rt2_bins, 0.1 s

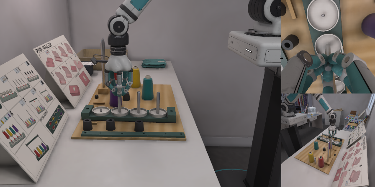R 634 96 120, 0 0 -100, -91 -41 0, 11, tips 0 -13 147, 12 -4 148, 8 11 147, -8 11 147, -12 -4 147. Base. Camera 562 1058 471, -1 -94 -35, -100 1 1

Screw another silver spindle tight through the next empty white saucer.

0 128 128 128 128 128 161 237 128 128 128 128 128 128 129 129 128 127 129 128 127 127 128 128 128 128
